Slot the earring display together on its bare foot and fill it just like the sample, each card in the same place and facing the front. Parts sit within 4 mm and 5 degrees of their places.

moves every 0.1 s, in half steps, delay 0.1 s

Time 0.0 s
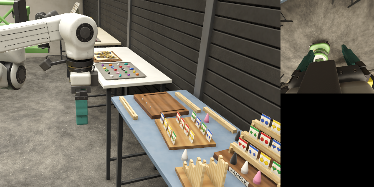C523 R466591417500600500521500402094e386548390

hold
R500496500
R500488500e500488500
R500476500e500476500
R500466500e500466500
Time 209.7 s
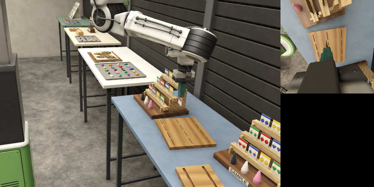C523 R559626556499600504597500523001e557546472

R502454598504494501500
R511462602506492501500
R520474600505492503500
R527486596505492503500e525500585
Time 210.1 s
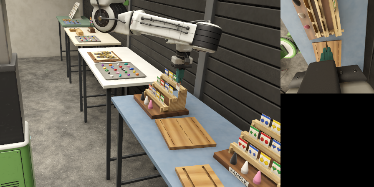C523 R560617575498600508596500528001e563544485

R526500579506492501500e517504567
R525508558506494501500e509508545
R516514532
R507514514
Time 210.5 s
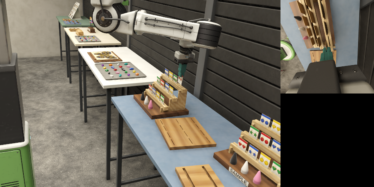C523 R565616592495599511594501533001e567545500

R502510502
hold
hold
hold
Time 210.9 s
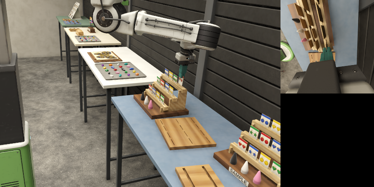C523 R566619594495599512594501533001e567546502

hold
R500502500500498498500
R498506498
R498508498
R500510500
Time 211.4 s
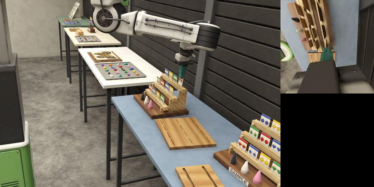C523 R566620593496599512594500534001e567547502

R502510500
R500508498
R500506498496500499500
R498506502491500496500
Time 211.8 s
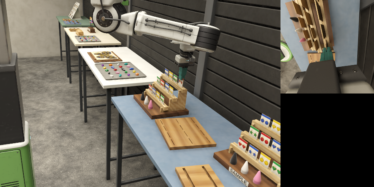C523 R567622593496599511594500534001e567548502

R497506504489500496500
R497506504489498496500
R499508504491500496500
R499506506493500496500
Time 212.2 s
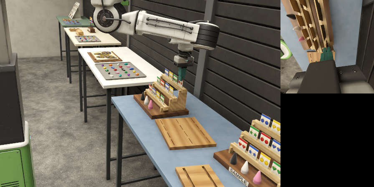C523 R566624594499600503594500535001e568547508

hold
R500500502498500500500
R500500500
hold
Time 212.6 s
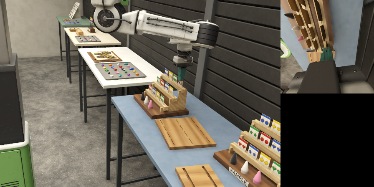C523 R566624594500600500594500534001e568547510

hold
R500500500500500500513
hold
hold
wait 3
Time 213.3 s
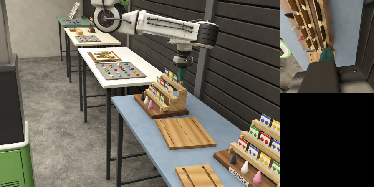C523 R566624595500600500594500534008e568547510

R498496500
R498486500
R498472498500500500536
R496452497
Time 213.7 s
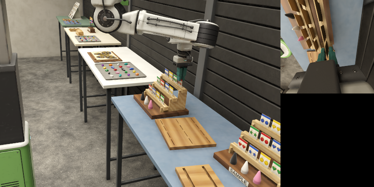C523 R566623595500600500594500534014e568546510

R487444495e502464490
R464452488e501468486
R443468480e500480482
R437478477e499486484
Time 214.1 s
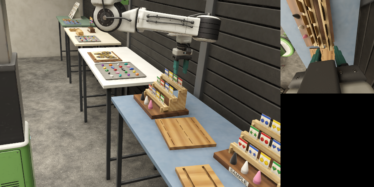C523 R560612592500600500594500534050e568539507

R445484478e499492485
R460490485e499494494
R475494491
hold
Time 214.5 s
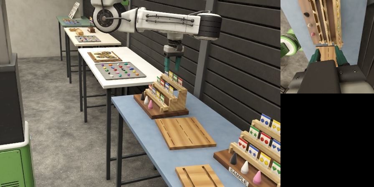C523 R551609589500600501594500534050e568538505

hold
hold
hold
hold
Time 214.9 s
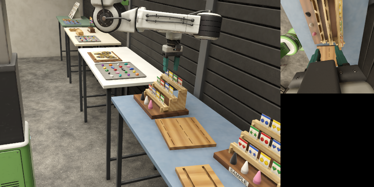C523 R550609588500600500594500534050e568538505

hold
hold
hold
hold
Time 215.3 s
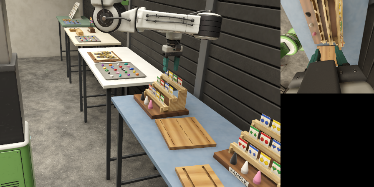C523 R550609588500600500594500534050e568538505

hold
hold
hold
hold
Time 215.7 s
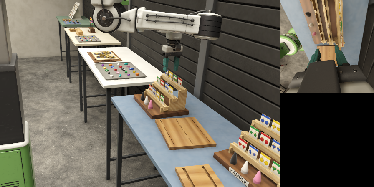C523 R550609588500600500594500534050e568538505

done
